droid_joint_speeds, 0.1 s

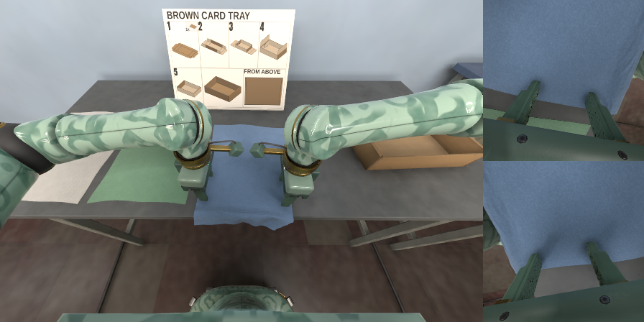R joints 114 35 -102 129 116 -96 36, 421 -113 13, 0 1 -100, 100 -7 0, 62. L joints 94 31 -81 124 122 -122 38, 436 94 13, 0 0 -100, -100 7 0, 62. Torso joints 140. Base. Head 0 54. Camera 237 0 399, 58 0 -81, 0 -100 0

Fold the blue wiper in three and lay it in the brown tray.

[0.00, -0.01, -0.01, 0.00, -0.02, 0.00, 0.02, 0.53, -0.01, 0.00, -0.01, 0.02, -0.03, 0.01, 0.01, 0.53, -0.001, 0.000, 0.000, 0.00, 0.00, 0.00]
